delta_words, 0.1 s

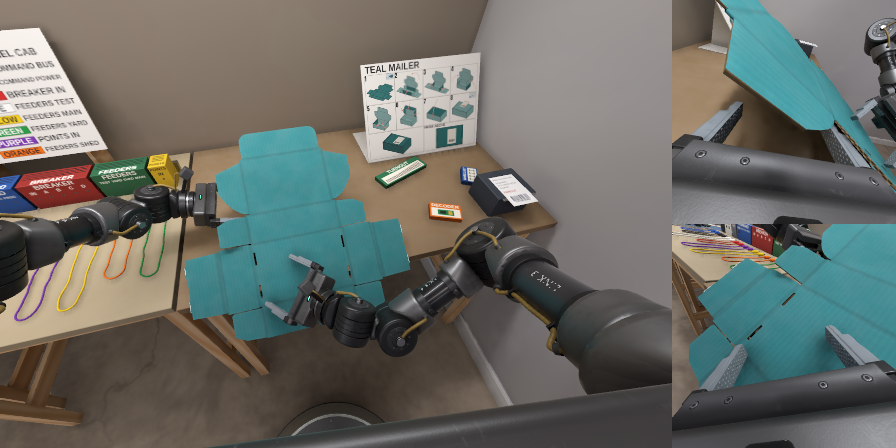R -125 590 312, -76 31 57, 43 -42 80, 110. L -238 530 506, 94 26 24, 24 1 -97, 109. Base. Camera 611, 0 77 64, 100 0 0

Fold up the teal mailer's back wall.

R left 1 down 7 away 6 tipnear 6 cw 1 tipright 3 L right 8 up 6 near 5 tipnear 1 cw 2 tipleft 1 open 1 B500500500
